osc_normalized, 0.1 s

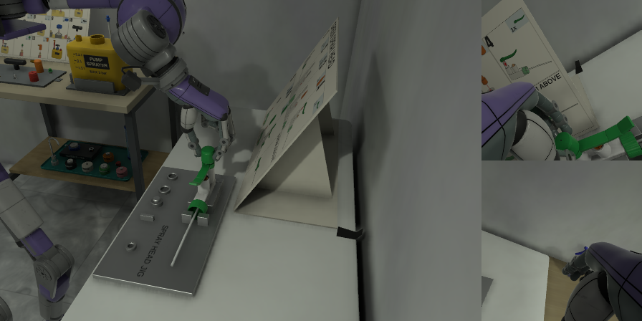R 519 -184 417, 0 0 -100, 100 0 0, 96, tips 15 -12 123, 21 106 124, 4 106 125, -13 107 122. L 590 172 107, 0 0 -100, -88 -47 0, 17, tips 15 -31 124, 25 -64 126, 6 -62 125, -10 -42 58. Camera 950 -343 508, -41 72 -56, 86 51 3

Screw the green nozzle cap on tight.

[0.000, 0.000, 0.000, 0.000, 0.000, 0.000, -1.00, 0.000, 0.000, 0.000, 0.000, 0.000, 0.000, 0.000, 0.000, 0.000, 0.000, 0.000, 0.000, 0.000, 0.001, 0.002, 0.004, 0.000, -0.288, 0.96, -0.004, 0.011, 0.004, -0.002, -0.010, 0.001, 0.000, -0.007, 0.002, 0.000, -0.003, -0.007]
